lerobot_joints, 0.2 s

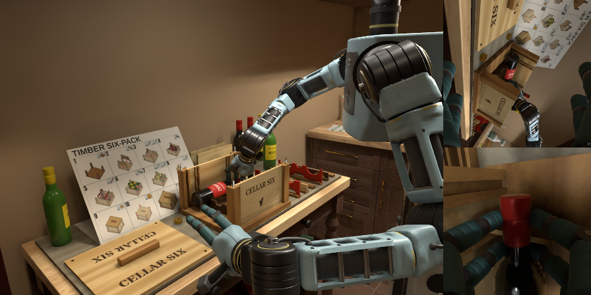R joints 63 41 -100 104 34 -84 -69, 466 -225 71, 35 -37 -86, -73 46 -50, 20, tips 18 -19 129, 19 18 130, -19 19 131, -19 -18 131. L joints -24 19 35 104 -81 79 -60, 391 332 171, 61 -73 -32, 49 3 87, 112, tips 19 66 131, 19 -66 131, -19 -66 131, -19 66 131. Torso joints 863. Base. Camera 222 889 533, 25 -93 -27, -97 -25 -3
{"right_j1.pos": 62.6, "right_j2.pos": 41.2, "right_j3.pos": -100.3, "right_j4.pos": 103.6, "right_j5.pos": 33.9, "right_j6.pos": -84.3, "right_j7.pos": -69.2, "right_grip.pos": 18, "right_thumb_x.pos": 18.0, "right_thumb_y.pos": -18.8, "right_thumb_z.pos": 129.3, "right_index_x.pos": 18.6, "right_index_y.pos": 17.7, "right_index_z.pos": 130.2, "right_middle_x.pos": -18.6, "right_middle_y.pos": 18.9, "right_middle_z.pos": 131.2, "right_ring_x.pos": -18.6, "right_ring_y.pos": -17.7, "right_ring_z.pos": 130.6, "left_j1.pos": -23.7, "left_j2.pos": 19.2, "left_j3.pos": 35.4, "left_j4.pos": 103.5, "left_j5.pos": -80.9, "left_j6.pos": 78.9, "left_j7.pos": -59.9, "left_grip.pos": 100, "left_thumb_x.pos": 18.6, "left_thumb_y.pos": 66.1, "left_thumb_z.pos": 131.0, "left_index_x.pos": 18.6, "left_index_y.pos": -66.1, "left_index_z.pos": 131.0, "left_middle_x.pos": -18.6, "left_middle_y.pos": -66.1, "left_middle_z.pos": 131.0, "left_ring_x.pos": -18.6, "left_ring_y.pos": 66.1, "left_ring_z.pos": 131.0, "t1.pos": 863.2, "forward.pos": 0.0, "left.pos": 0.0, "turn_left.pos": 0.0}

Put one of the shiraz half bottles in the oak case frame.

{"right_j1.pos": 62.5, "right_j2.pos": 41.7, "right_j3.pos": -100.3, "right_j4.pos": 103.8, "right_j5.pos": 33.6, "right_j6.pos": -83.4, "right_j7.pos": -68.9, "right_grip.pos": 5, "right_thumb_x.pos": 19.0, "right_thumb_y.pos": -3.8, "right_thumb_z.pos": 124.3, "right_index_x.pos": 18.6, "right_index_y.pos": -6.3, "right_index_z.pos": 119.2, "right_middle_x.pos": -18.6, "right_middle_y.pos": -8.1, "right_middle_z.pos": 117.2, "right_ring_x.pos": -18.6, "right_ring_y.pos": 7.3, "right_ring_z.pos": 117.6, "left_j1.pos": -23.6, "left_j2.pos": 19.2, "left_j3.pos": 35.3, "left_j4.pos": 103.5, "left_j5.pos": -80.9, "left_j6.pos": 78.8, "left_j7.pos": -59.8, "left_grip.pos": 100, "left_thumb_x.pos": 18.6, "left_thumb_y.pos": 66.1, "left_thumb_z.pos": 131.0, "left_index_x.pos": 18.6, "left_index_y.pos": -66.1, "left_index_z.pos": 131.0, "left_middle_x.pos": -18.6, "left_middle_y.pos": -66.1, "left_middle_z.pos": 131.0, "left_ring_x.pos": -18.6, "left_ring_y.pos": 66.1, "left_ring_z.pos": 131.0, "t1.pos": 863.0, "forward.pos": 0.0, "left.pos": 0.0, "turn_left.pos": 0.0}
